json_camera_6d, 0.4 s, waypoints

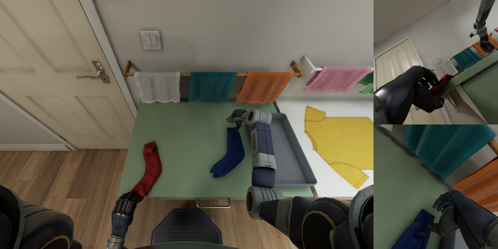R 262 1 831, 0 57 82, -5 -82 57, 37, tips 15 21 124, 21 73 125, 4 73 125, -13 73 122, -28 76 109. L -236 341 697, 21 -56 80, -7 81 58, 42, tips 15 -20 124, 21 -76 125, 4 -77 125, -13 -75 122, -28 -76 109. Base. Head 0 55. Camera 1560, 0 -57 -82
{"right": {"position": [0.262, 0.001, 0.831], "rotation": [-0.999, 0.043, -0.031, -0.053, -0.819, 0.571], "gripper": 0.037, "thumb": [0.015, 0.021, 0.124], "index": [0.021, 0.073, 0.125], "middle": [0.004, 0.073, 0.125], "ring": [-0.013, 0.073, 0.122], "little": [-0.028, 0.076, 0.109]}, "left": {"position": [-0.236, 0.341, 0.697], "rotation": [0.974, 0.184, -0.129, -0.075, 0.808, 0.584], "gripper": 0.042, "thumb": [0.015, -0.020, 0.124], "index": [0.021, -0.076, 0.125], "middle": [0.004, -0.077, 0.125], "ring": [-0.013, -0.075, 0.122], "little": [-0.028, -0.076, 0.109]}, "base": [0.000, 0.000, 0.000], "head": [0.000, 0.961]}

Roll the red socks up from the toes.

{"right": {"position": [0.261, 0.001, 0.831], "rotation": [-0.999, 0.043, -0.031, -0.053, -0.819, 0.571], "gripper": 0.037, "thumb": [0.015, 0.021, 0.124], "index": [0.021, 0.072, 0.125], "middle": [0.004, 0.073, 0.125], "ring": [-0.013, 0.073, 0.122], "little": [-0.028, 0.075, 0.109]}, "left": {"position": [-0.236, 0.337, 0.693], "rotation": [0.974, 0.183, -0.132, -0.075, 0.816, 0.573], "gripper": 0.032, "thumb": [0.015, -0.024, 0.124], "index": [0.021, -0.071, 0.125], "middle": [0.004, -0.071, 0.125], "ring": [-0.013, -0.069, 0.122], "little": [-0.028, -0.071, 0.109]}, "base": [0.000, 0.000, 0.000], "head": [0.000, 0.961]}
